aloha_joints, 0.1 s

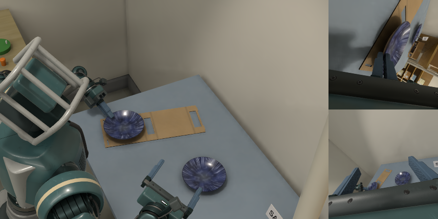R joints 13 50 60 134 -71 84 24, 314 -329 1248, 78 61 -8, 54 -75 -38, 110. L joints -27 61 14 99 -61 64 4, 363 355 830, 33 -77 -55, 21 -51 84, 4. Torso joints 374. Base. Camera -81 -1038 2289, 32 64 -70, 90 -43 1
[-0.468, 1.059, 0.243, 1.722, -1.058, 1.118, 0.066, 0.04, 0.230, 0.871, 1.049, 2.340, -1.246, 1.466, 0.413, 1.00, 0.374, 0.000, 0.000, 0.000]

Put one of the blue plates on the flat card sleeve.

[-0.459, 1.050, 0.230, 1.709, -1.057, 1.119, 0.051, 0.00, 0.230, 0.870, 1.051, 2.340, -1.246, 1.467, 0.412, 1.00, 0.374, 0.000, 0.000, 0.000]
